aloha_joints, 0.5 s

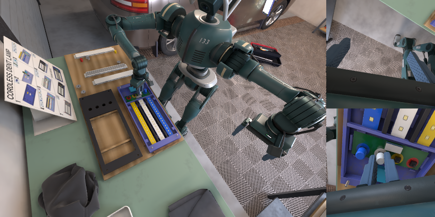R joints 84 35 -95 116 -98 84 -24, 377 -98 874, 0 0 -100, 97 26 0, 15. L joints 130 85 -102 100 99 -116 16, 352 479 1101, 0 0 -100, 0 -100 0, 110. Torso joints 370. Base. Camera 748 365 1564, -47 -34 -82, -71 69 12
[2.261, 1.480, -1.777, 1.737, 1.720, -2.031, 0.287, 1.00, 1.463, 0.611, -1.664, 2.023, -1.717, 1.471, -0.410, 0.14, 0.370, 0.000, 0.000, 0.000]

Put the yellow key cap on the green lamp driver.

[2.260, 1.481, -1.778, 1.738, 1.719, -2.030, 0.286, 1.00, 1.473, 0.612, -1.656, 2.027, -1.704, 1.481, -0.409, 0.24, 0.370, 0.000, 0.000, 0.000]
